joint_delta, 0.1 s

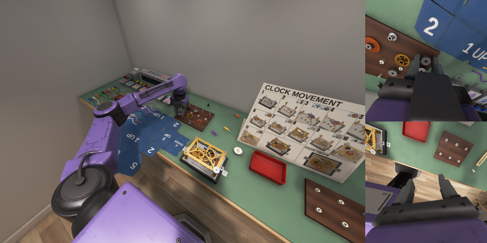R joints 151 58 70 108 74 143 -31, 370 -247 315, 0 0 -100, 46 -89 0, 62. L joints 80 54 104 79 -58 -117 -103, 578 352 27, 0 0 -100, -24 97 0, 33. Torso joints 671. Base. Head 32 46. Camera 118 43 538, 58 37 -72, 53 -85 0

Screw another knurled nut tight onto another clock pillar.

L500499500499500500499467 B500500500
